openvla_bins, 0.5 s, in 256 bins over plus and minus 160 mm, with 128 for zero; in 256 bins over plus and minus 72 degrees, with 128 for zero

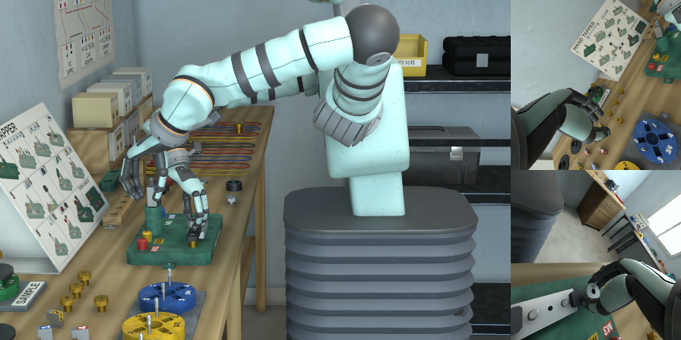R -126 104 1749, 1 96 27, 54 22 -81, 21, tips 11 23 104, 20 56 105, 5 57 105. L -180 40 1420, 1 97 26, 92 9 -38, 19, tips 13 -23 105, 20 -55 105, 5 -55 105. Base. Camera 617, -1 -97 -26

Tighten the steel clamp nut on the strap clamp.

129 129 128 129 221 153 20 129 127 129 128 128 128 128 128 128 128 128 128 128 128 128 61 128 128 128 128 128 128 128 128 128 128 128 128
